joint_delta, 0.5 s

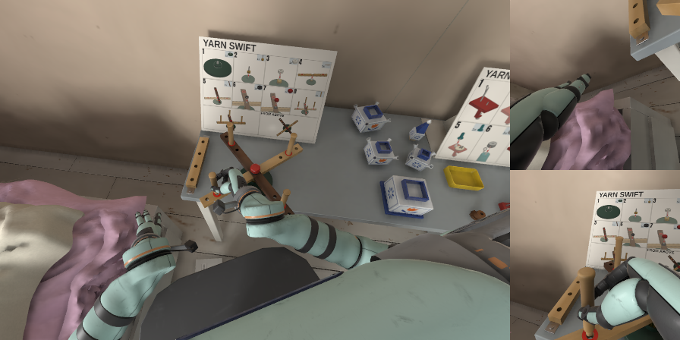R joints 4 21 -47 124 -6 -73 123, 383 -25 137, 38 62 -69, 88 -48 5, 3, tips 13 29 105, 13 53 106, 5 37 58. L joints 1 24 -46 124 15 -115 98, 313 164 52, -4 13 -99, -96 -27 1, 25, tips 47 -87 63, 23 -121 81, 4 -129 85. Torso joints 280. Base. Camera 110 -16 671, 46 -20 -87, -33 -94 4

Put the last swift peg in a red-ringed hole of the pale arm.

R496502495483477523507497t500505499i501495499m500500500 L500500500500500500500499t500500500m500500500 B500500500
